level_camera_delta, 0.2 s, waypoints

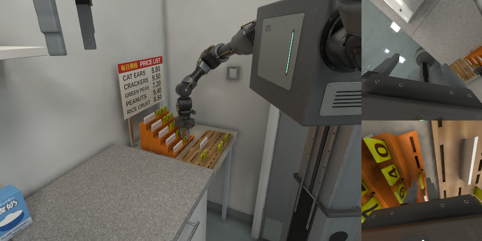R 13 575 1129, 0 100 0, 89 0 -46, 24. L -169 13 360, 0 100 0, -3 0 100, 110. Base. Camera 1435, -1 38 92, 100 2 0

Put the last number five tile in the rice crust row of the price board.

R503471495 L500500500
